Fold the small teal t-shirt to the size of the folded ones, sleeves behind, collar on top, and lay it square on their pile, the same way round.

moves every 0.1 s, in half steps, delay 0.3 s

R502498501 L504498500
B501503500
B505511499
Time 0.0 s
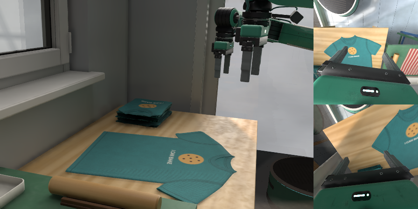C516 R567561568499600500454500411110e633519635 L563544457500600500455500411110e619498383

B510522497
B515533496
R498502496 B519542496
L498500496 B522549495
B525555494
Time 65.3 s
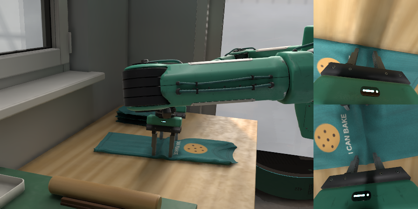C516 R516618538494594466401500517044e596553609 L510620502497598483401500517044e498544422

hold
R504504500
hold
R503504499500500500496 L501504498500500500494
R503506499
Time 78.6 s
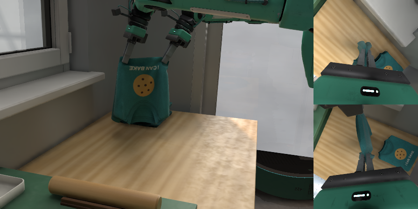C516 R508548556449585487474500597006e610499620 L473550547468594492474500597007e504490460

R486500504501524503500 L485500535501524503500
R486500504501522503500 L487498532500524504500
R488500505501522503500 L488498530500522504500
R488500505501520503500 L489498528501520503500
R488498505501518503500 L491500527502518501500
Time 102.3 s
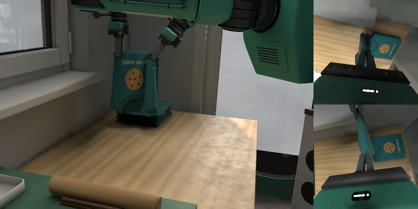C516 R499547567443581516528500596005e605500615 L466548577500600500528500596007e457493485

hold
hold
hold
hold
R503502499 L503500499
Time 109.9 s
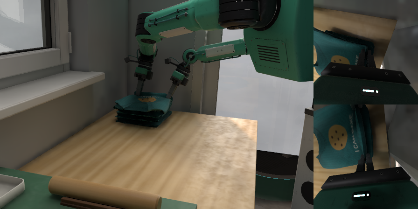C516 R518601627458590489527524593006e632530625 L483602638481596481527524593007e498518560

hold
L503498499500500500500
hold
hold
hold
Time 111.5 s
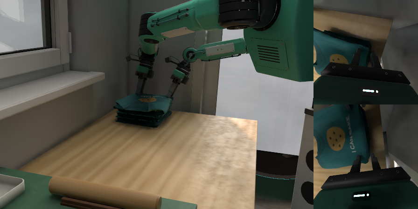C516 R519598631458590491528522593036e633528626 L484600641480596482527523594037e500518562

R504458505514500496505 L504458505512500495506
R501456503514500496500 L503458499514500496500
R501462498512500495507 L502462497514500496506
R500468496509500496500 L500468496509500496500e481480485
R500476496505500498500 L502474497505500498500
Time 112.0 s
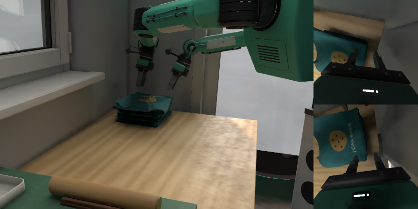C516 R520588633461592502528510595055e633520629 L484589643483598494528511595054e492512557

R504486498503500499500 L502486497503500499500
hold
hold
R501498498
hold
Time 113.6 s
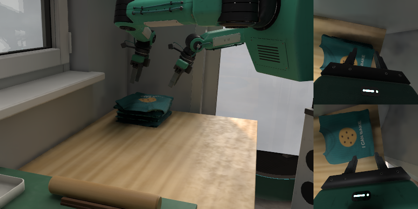C516 R521584619455589510528503596055e636516630 L476585631476597503528504596054e477506542

R508504449505500507500 L474500457505500507500
R506504448505500507500 L474500457505500507500
R505506446504500509500 L471504454503500506500
R505510443504500509500 L470508451503500506500
R506516441506500510500 L470514451503500506500
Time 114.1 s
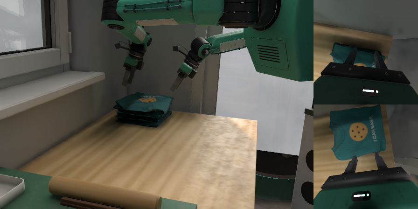C516 R522585606449585514528502596055e637520630 L468586620470595508529501596054e469505529

R504520440504500509500e487532490 L470518451503500506500
R504524449503500506500 L475522456502500505500e486504467
R502524460503500506500 L479524465502500504500e492500482
R501524473 L487524479
R502526485 L495528484
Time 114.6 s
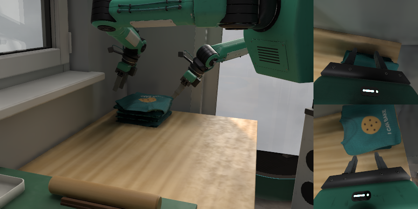C516 R523591591443580517528500596055e635528627 L460591607465593510529500596054e463506516

R502524492 L499528490
R501524494 L499528493
R502522497 L502528497
R504518498 L504524498
R503514499 L504518498
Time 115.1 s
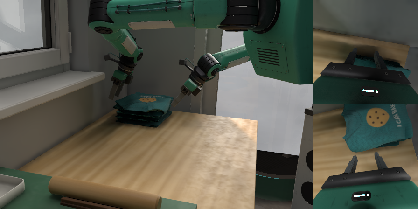C516 R523598587441579517528500596055e634535625 L457600603464593511529500596054e463509514

R503510499 L502514497
R503506499 L503506499
L503500499
R503498499
hold
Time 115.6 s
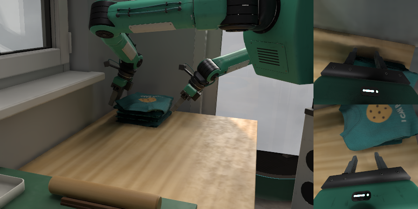C516 R523602587441579517528500596055e634537624 L457604603464593511529500596054e463511515

hold
R500500500 L504498500
R497502501 L505498498
R497504501 L508498498
R496506500500502500500e491500495 L509498496
R495506502e489496496 L511498497
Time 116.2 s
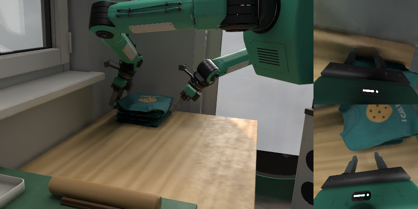C516 R522602587441579517528500596055e633538623 L458604603464593511529500596054e463511515

R492504502e491502495 L509498496
R492502502e491502495 L511498497
R492500502 L511496497
R492498502502500501500 L511496497499502502500
R492498502 L511498497
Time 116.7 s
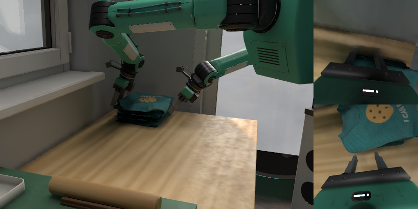C516 R519604588441579518529500596055e631538622 L460604603464593511529500596054e463511515

R492498502 L511498497500500500500
R492496502 L511498497
R492496502 L509498496
R492498502 L511498497
R491498504 L512496495
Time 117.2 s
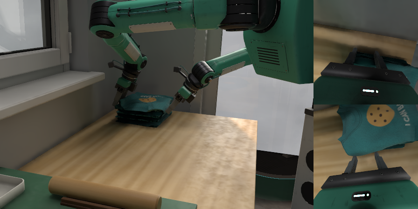C516 R517604589441579518529500596055e629537621 L462604602464593511529500596054e464511515

R492498502 L512496495
R492498502 L511498497
R491498504 L511498497
R491498504 L511498497
R492498502500500500497 L508498498
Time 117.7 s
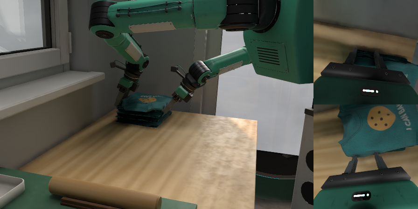C516 R514604590441579518529500596055e627537620 L465604601464593511529500596054e463511515

R490498501500500500509 L508498498
R491500504 L509498496
R492500502 L509498496
R495500502
hold
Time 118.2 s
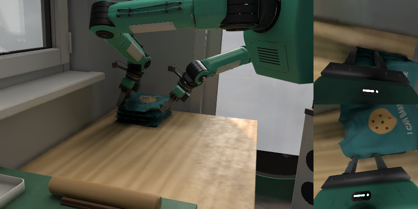C516 R511604590441579518529500596054e625537620 L467604601464593511529500596054e463511515

L503498499
R503498499
hold
R502500501
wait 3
R507500499 L498498499
R510498499 L495496502
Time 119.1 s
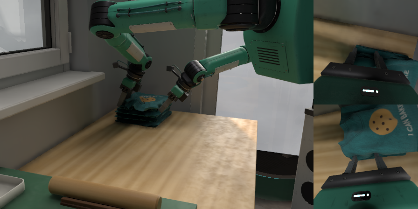C516 R510603591441579518529500596054e625537619 L467604600464593511529500596054e463512515

R514496496 L492494502
R517492494 L489492503
R523490492 L486490504
R528490491 L484488505
R531488490 L481486505
R531486490 L481482505
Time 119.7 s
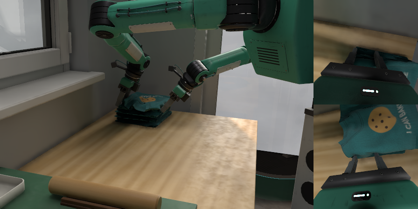C516 R513603590441579518529500596054e627537621 L464604601464593511529500596054e463511515

R524484490 L486480504
R519482495 L492478502
R514478496 L497476501
R512476495 L500474500
R511474497 L501470498
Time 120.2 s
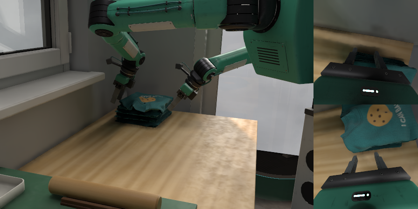C516 R520600588441579518529500596054e632536623 L459600603464593511529500596054e463509514

R511470497e502480508 L501468498
R508466498e500476509 L503466499
R506464497 L503464499
R505466498 L503466499
R505472498 L503470499
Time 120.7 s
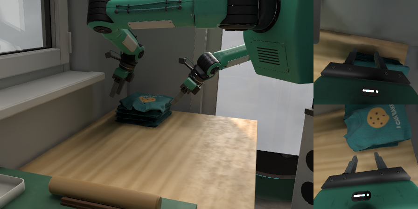C516 R523593587441579518529500596054e633532625 L459593603464593511529500596054e462506512

R504478498 L503478499
R501484498 L503484499
R501490498 L501490498
L501494498
R503498499
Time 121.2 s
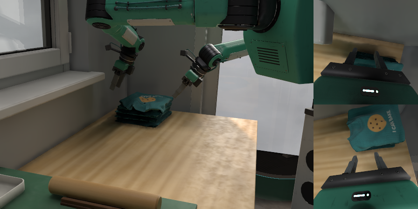C516 R523586587441579518529500596054e634529627 L459586603464593511529500596054e461504511

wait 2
L508498498499500497500
L515498497
L524502495498500495500
L529504493498500492500
L531506494498498492500
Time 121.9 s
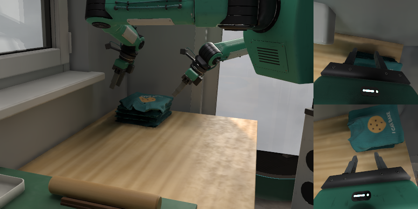C516 R523585587441579518529500596054e634528627 L460585603465593511529500596054e461504511

L531510494498498492500e503500511
L531514494498500492500
L528514495498500492500
L524516495498500492500
L521518496497500494500
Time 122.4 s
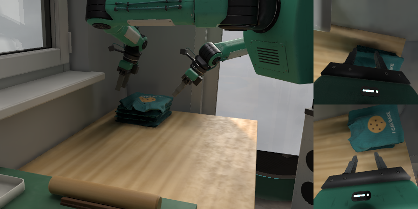C516 R523585587441579518529500596054e634529627 L467588601472596509528500596054e462504512

L518522496498500495500
L515526497498500495500
L513524498
L510520499499500497500
L505518498
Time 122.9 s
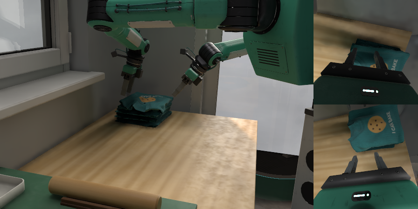C516 R523585587441579518529500596054e634529627 L472593600478597507528500596054e462507513

L503512499
hold
hold
hold
L504498498
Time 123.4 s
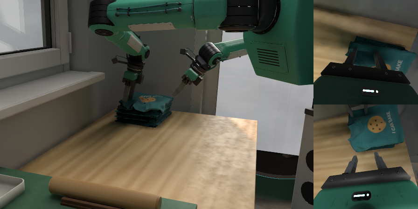C516 R523585587441579518529500596054e634529627 L473599601480598506528500596054e463510514

L504502498
L503504499
L503504499
L503504499
L503504499500502500500
L503504499
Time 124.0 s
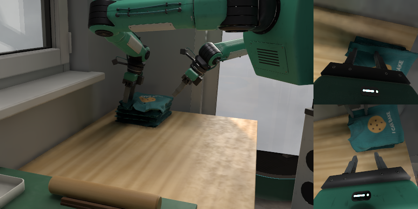C516 R523585587441579518529500596054e634529627 L473600600480598506528500596054e463510514

L504504498
L504504498
L503502499
L503502499
L503504499
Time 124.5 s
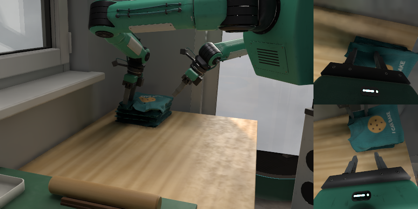C516 R523585587441579518529500596054e634529627 L473601600480598506529500596054e463511514

L503504499
L503496499
hold
hold
hold
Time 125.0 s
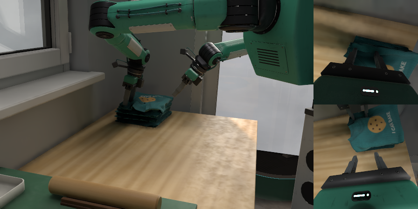C516 R523585587441579518529500596054e634529627 L474602600480598506529500596054e463511514

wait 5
L500500500
L498500499
L497498501
L495498502
L495498502
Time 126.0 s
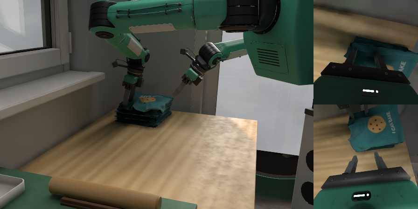C516 R523585587441579518529500596054e633529627 L473602600480598506529500596054e463511514

L495498502
L493498501
L493498501
L495498502
L496498502
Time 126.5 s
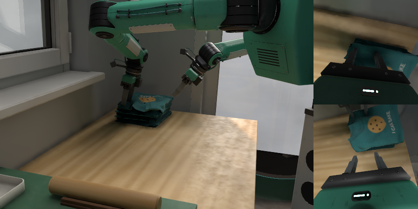C516 R523585587441579518529500596054e633529627 L471602601480598506529500596054e463512514

L497498501
L498498499
hold
hold
hold
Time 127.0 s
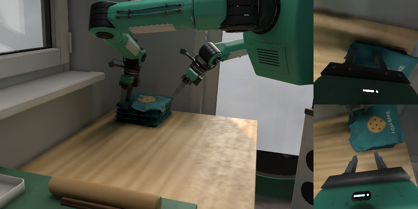C516 R523585587441579518529500596054e633529627 L469602601480598506529500596054e463512514

R503496499500500500540 L502490501
R502492497500500500540 L502480501
R503488495500500500540 L503472499
R502486492500500500527 L502466497499498497500
R502484492 L502458497
R503482490 L504452498500500500540
R501478489 L504444493499500502540
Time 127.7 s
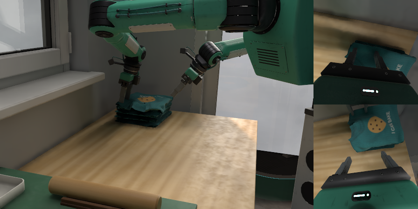C516 R523584586441579518529500596110e633528627 L469598602480598506529500596054e463510513

R501476487 L504438484500500500540
R502474485 L506438473500500500527e491472472
R503474483 L505440464e490468469
R503476483 L508442458
R502476485 L509446457
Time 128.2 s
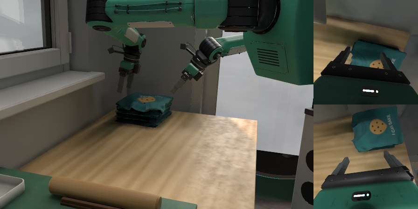C516 R523578583441579518529500596110e631526627 L470583598481598506529500596110e461503508

R500476484 L507450456
R503478483 L505456455
R503480483 L505458455
R502480485e491484500 L507460451
R502482488 L507462451
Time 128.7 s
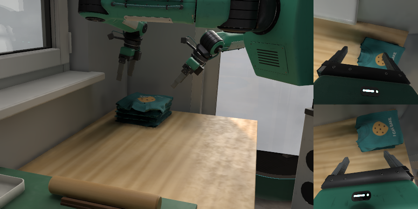C516 R523572579441579518529500596110e629523626 L471569587481598506529500596110e458498495

R503482486 L504462447
R503482483 L504466445
R502480485 L505466443
R503482486 L507468439
R505484487 L505472438
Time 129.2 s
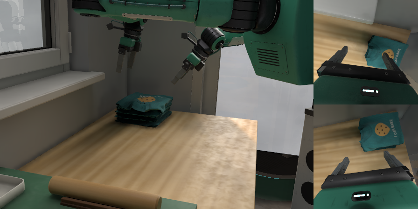C516 R523567575441579518529500596110e626520626 L472559573481598506529500596110e457496481

R502486488 L503476442
R501488489 L504480447
R503490490 L505486455
R504492493 L503488463
R504492493 L502490471
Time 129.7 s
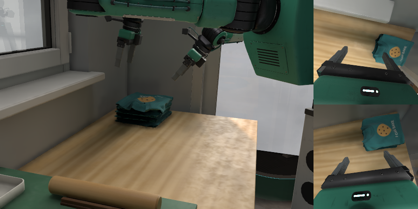C516 R523564572441579518529500596110e624519625 L472553559481598506529500596110e459496465

L503494479
L504496489
R503498499
hold
hold
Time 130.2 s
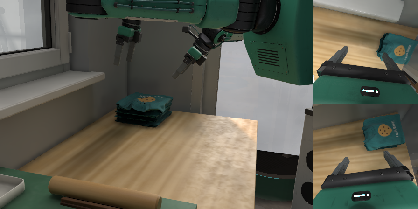C516 R524562570441579518529500596110e623518625 L473551551481598506529500596110e460497458

hold
hold
hold
hold
hold
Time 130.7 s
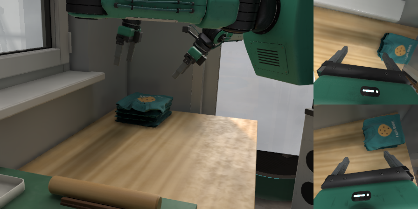C516 R523562570441579518529500596110e623518625 L473551551481598506529500596110e460497458

hold
hold
hold
hold
hold
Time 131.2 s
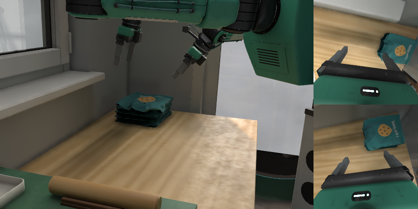C516 R523562570441579518529500596110e623518625 L473551551481598506529500596110e460497458

done
